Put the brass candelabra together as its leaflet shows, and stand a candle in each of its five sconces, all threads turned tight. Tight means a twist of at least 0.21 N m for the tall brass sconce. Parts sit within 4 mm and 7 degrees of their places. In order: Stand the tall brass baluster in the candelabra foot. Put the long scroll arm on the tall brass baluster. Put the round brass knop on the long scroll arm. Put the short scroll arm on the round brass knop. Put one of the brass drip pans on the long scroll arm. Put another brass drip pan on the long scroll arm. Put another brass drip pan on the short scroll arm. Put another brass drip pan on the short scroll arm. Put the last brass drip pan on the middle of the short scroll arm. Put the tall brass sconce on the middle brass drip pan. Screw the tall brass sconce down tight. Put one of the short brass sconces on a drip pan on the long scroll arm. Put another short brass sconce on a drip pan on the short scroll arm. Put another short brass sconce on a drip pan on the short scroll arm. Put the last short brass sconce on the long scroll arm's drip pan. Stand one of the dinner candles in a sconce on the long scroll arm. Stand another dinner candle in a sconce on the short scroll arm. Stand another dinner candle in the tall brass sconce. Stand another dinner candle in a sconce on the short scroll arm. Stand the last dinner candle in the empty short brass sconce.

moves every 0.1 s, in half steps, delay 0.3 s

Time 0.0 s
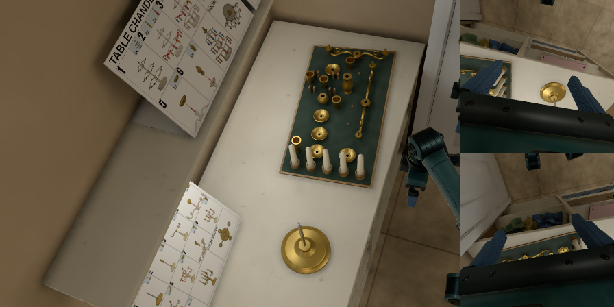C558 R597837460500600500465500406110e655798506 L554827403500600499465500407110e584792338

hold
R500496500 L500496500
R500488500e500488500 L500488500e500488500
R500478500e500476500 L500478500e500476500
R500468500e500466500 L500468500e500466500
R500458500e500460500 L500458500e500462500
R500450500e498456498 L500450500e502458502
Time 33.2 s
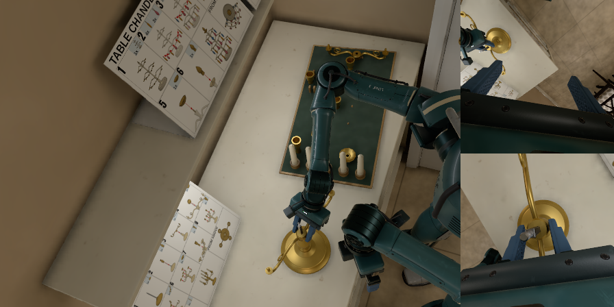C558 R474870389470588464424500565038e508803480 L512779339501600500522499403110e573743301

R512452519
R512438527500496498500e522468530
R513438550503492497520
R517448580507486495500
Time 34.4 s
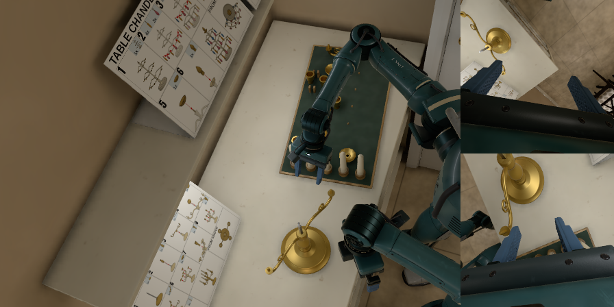C558 R483852427482593468412499548058e534801508 L512779339501600500522500403110e573743301

R522528620513480497500
R522530620511480496500
R521532617513480495500
R521534615513480497500e550516507
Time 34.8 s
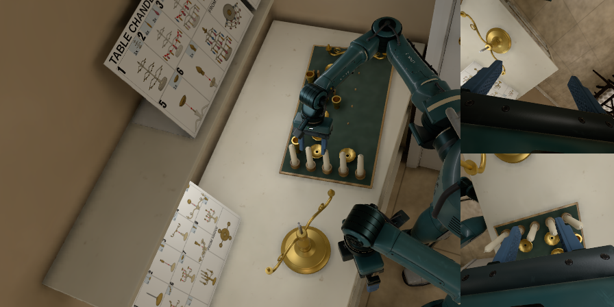C558 R488857457491596475405499532058e550806517 L512779339501600500522500403110e573743301

R521538615513480497500e550518507
R521538615513480499500e542514505
R519540615513480499500e536514502
R520542613513482499500
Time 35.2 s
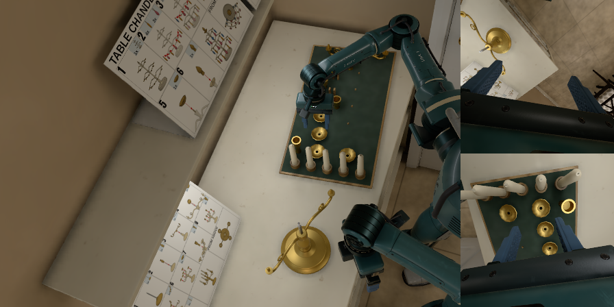C558 R492863479496598482402499519058e563810521 L512779339501600500522500403110e573743301

R518544611513482499500
R517548608512482501500
R515548598510482500500
R515546581510486500500
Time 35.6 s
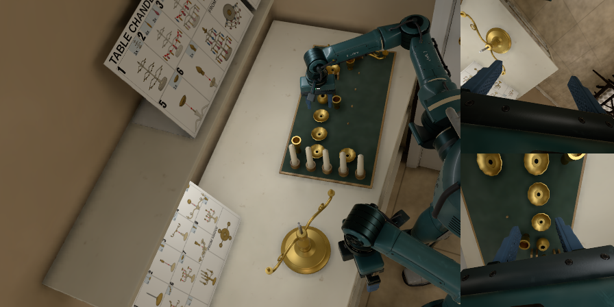C558 R497873508499600491400499502058e572813521 L512779339501600500522500403110e573743301

R508540557508490502500
R504532536504494501500
R502522519502496500500
hold
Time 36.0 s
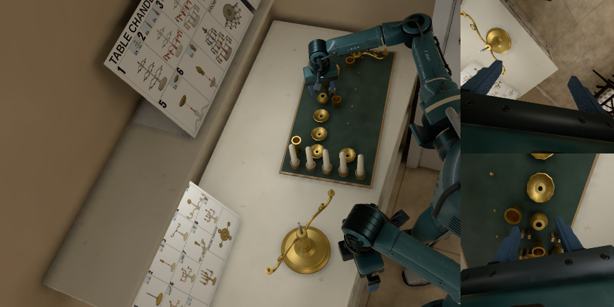C558 R500882526500600498400500491058e574812522 L512779339501600500522500403110e573743301

hold
hold
hold
R498522500502500500500e494508499
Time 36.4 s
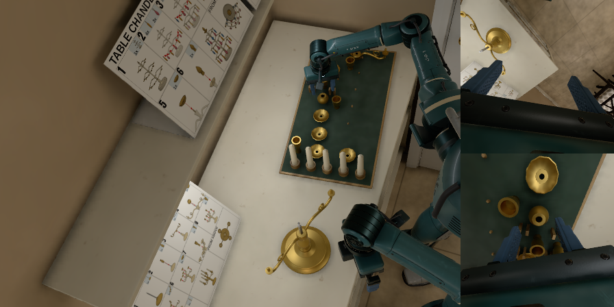C558 R501887531500600500401500488058e573812522 L512779339501600500522500403110e573743301

R496546501
R496550501
R498544500
R498532500
R500522500
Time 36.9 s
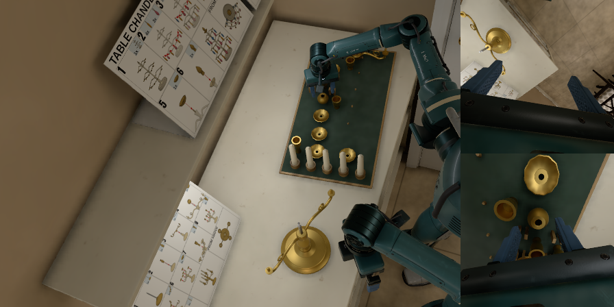C558 R500892532499600501401499488058e571813521 L512779339501600500522499403110e573743301

R500516500
R500512500
hold
R500502500
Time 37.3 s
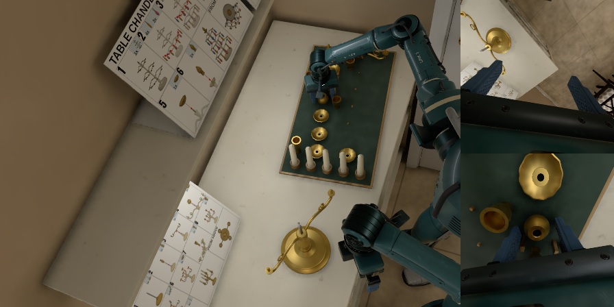C558 R500900532500600501401500488058e567812521 L512779339501600500522499403110e573743301

R500500500500500500460
R500500500500500500460
R500500500500500500460
R500500500500500500460
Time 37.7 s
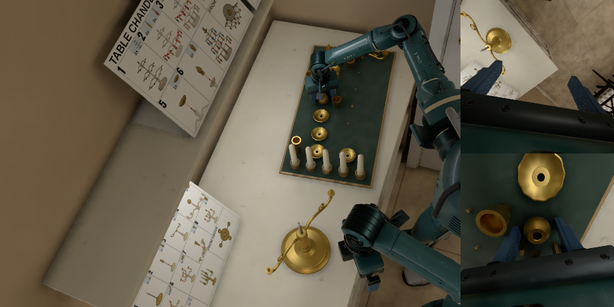C558 R500901532499600501401500488058e566812521 L512779339501600500522500403110e573743301

R500500500500500500461
hold
hold
hold
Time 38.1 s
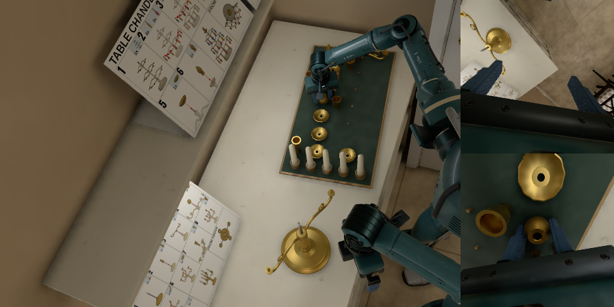C558 R500901532499600501401500488039e566812521 L512779339501600500522500403110e573743301

hold
hold
R500502498
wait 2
R498478498
R499452494500502500500
R496426474
R491410451500504500500
R485410429500506500500
R482420414500508500500
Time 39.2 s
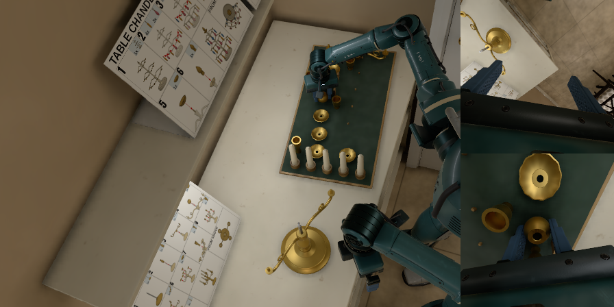C558 R500897531499600501401500488038e569812521 L511779339501600500522499403110e573743301

R481430403500508500500
R480436397500508500500
R479442393498508500500
R479446391498510500500
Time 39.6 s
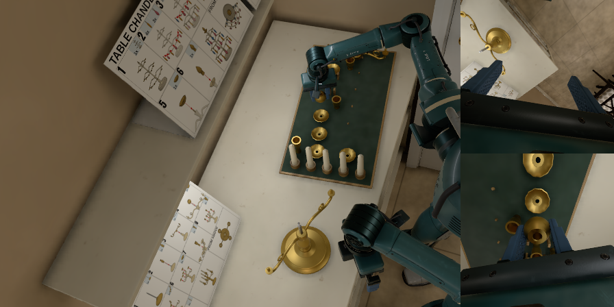C558 R497878516499600501400499493038e572812522 L512779339501600500522499403110e573743301

R477450390500510500500
R477454390500510500500
R478456388498510500500
R478460386498508500500
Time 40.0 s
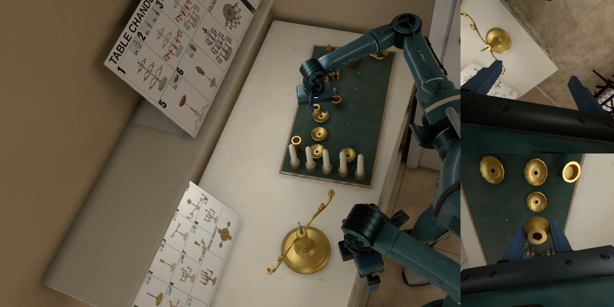C558 R493865493499600501400499499038e564809521 L512779339501600500522499403110e573743301

R476462386500508500500
R478464386500510500500e415470456
R478464386498510502500e418460447
R476466386500510502500e417464438
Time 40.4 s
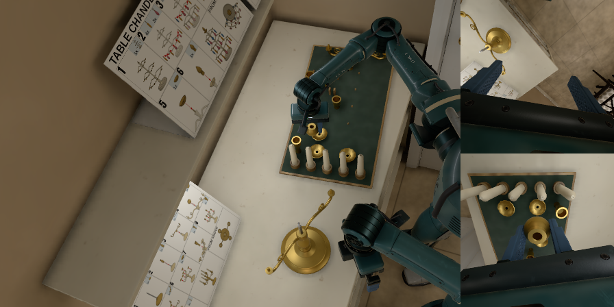C558 R488856468499600500400499507038e547805516 L512779339501600500522499403110e573743301

R477468384500510500500e418470428
R477472384498510500500e425468422
R479474385498510502500e432474417
R479474385500510502500e437476408
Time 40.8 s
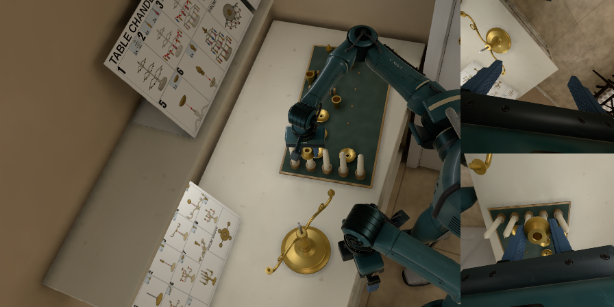C558 R484848443499600501401499514038e528798504 L512779339501600500522499403110e573743301

R479478385500510500500e444474401
R476482386500510500500
R479488401500508502500
R484494416498506502500
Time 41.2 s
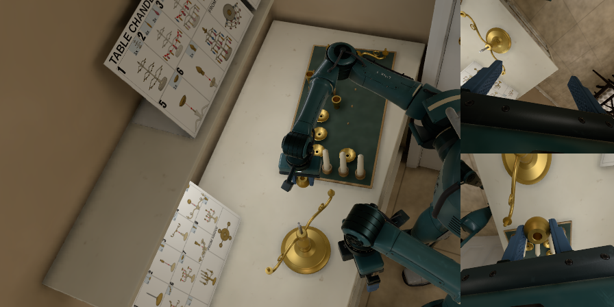C558 R479842417499600500402499522038e512792485 L512779339501600500522499403110e573743301

R488502442498504502500
R491508465500504502500
R495506485
R499502496
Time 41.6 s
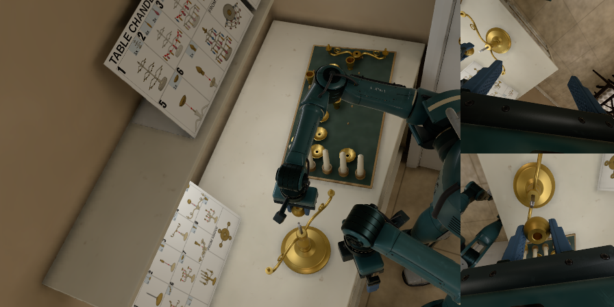C558 R475840395499600500404499528038e504789464 L512779339501600500522499403110e573743301

hold
hold
hold
hold
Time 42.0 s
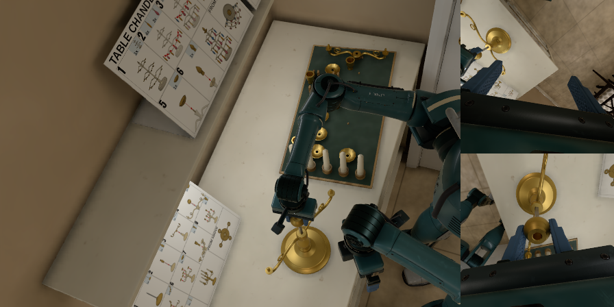C558 R474841390499600500404499530038e503789460 L512779339501600500522499403110e573743301

R502500500
R503504503498500498500
R503508503
R502508502
R500508500
R500510500
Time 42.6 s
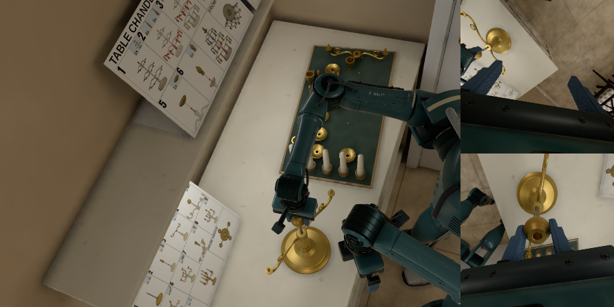C558 R475842390500600500404500530038e503790460 L512779339501600500522500403110e573743301

R500510498
R500508500
R500508500
R500510500
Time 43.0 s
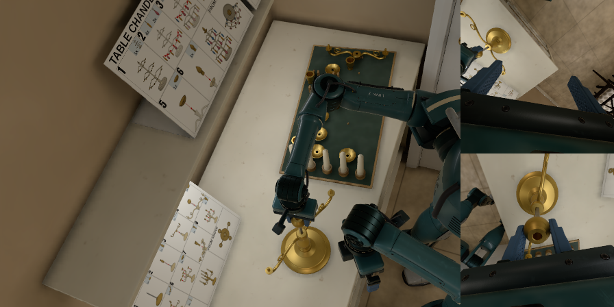C558 R475845390500600500404500530038e503791461 L512779339501600500522500403110e573743301

R500510500
R500508500
R500508500
R500510500
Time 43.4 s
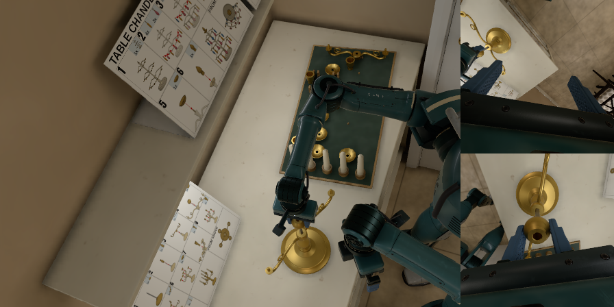C558 R475847390500600499404500530038e503792461 L512779339501600500522500403110e573743301

R500510500
R500508500
R502508500
R502508500
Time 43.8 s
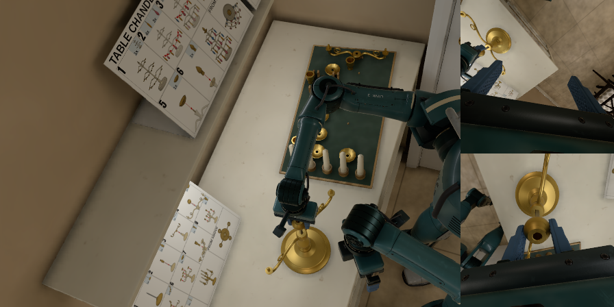C558 R474849390500600500404500530038e502793461 L512779339501600500522500403110e573743301

R500506500
R500504500
hold
hold
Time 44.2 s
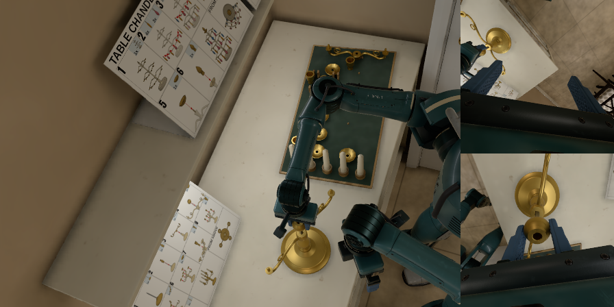C558 R475851390499600499404500530038e502794461 L512779339501600500522500403110e573743301

R500514500
R500532500
R500542500
R500538500
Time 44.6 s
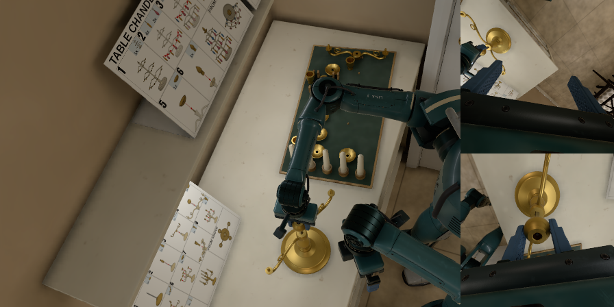C558 R474852390500600499404500530038e502794461 L512779339501600500522500403110e573743301

R502530500
R500520500
R500514500
R500510500
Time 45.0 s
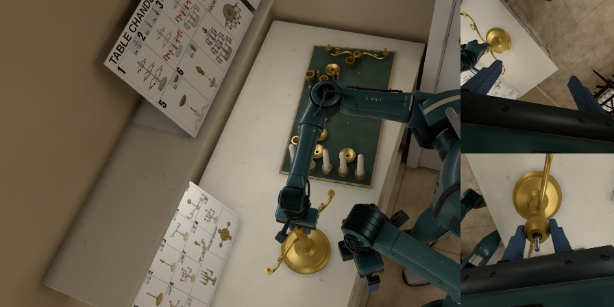C558 R475861390500600500404500529038e501798461 L512779339501600500522499403110e573743301

hold
R500500500
hold
hold
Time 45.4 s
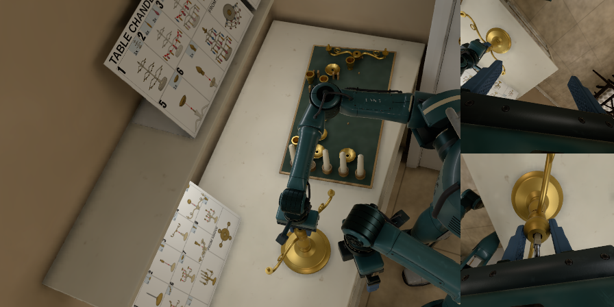C558 R475864390500600500404500530038e501800461 L512779339501600500522500403110e573743301

R500500500500500500513
hold
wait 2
R500486500
R502464500
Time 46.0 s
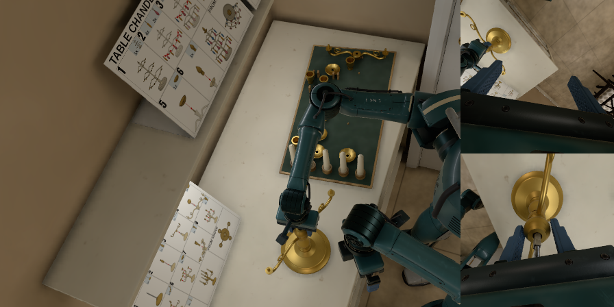C558 R474864390500600499404500529048e501800461 L512779339501600500522500403110e573743301

R507450514500504500500
R516448538500508500500e516470540
R524458567498516500500e527474572
R536472596496524501500
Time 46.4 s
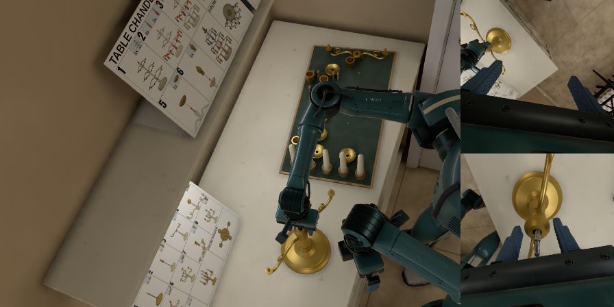C558 R475860390500600499404500529051e501799461 L512779339501600500522499403110e573743301

R542486612496526501500
R544494616496528501500
R544500616496528501500
R546506617498528502500
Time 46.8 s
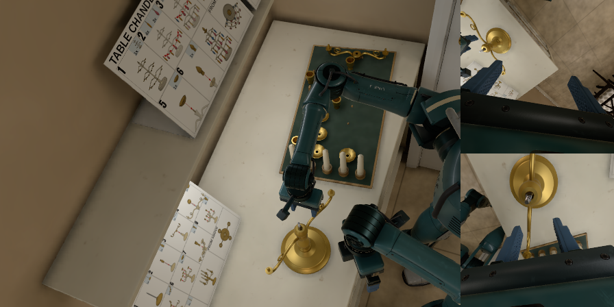C558 R480851404499600498409500541051e507794476 L512779339501600500522500403110e573743301

R545510619498528502500
R543512620498530502500
R543512618498528502500
R543514618497528503500
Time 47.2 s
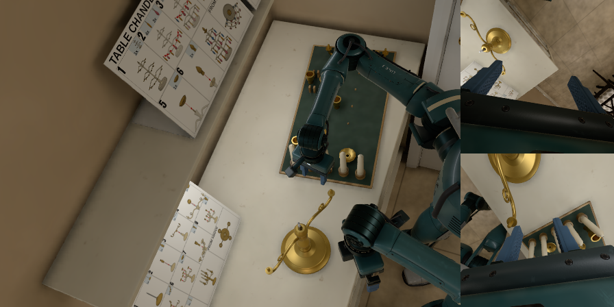C558 R489851430496600495419500559051e524798501 L512779339501600500522500403110e573743301

R543518618499528504500
R544520616500528502500e629544527
R544520616498528502500
R542520616497528503500
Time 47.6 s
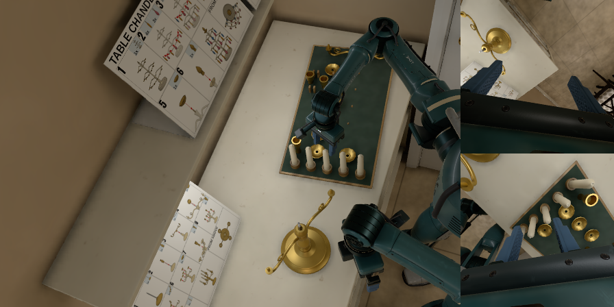C558 R498853456492599493434500575051e551806517 L512779339501600500522500403110e573743301

R541522618499528504500
R542522616501528504500e600528484
R542522616501528504500e587526478
R542524616499528504500e577522476
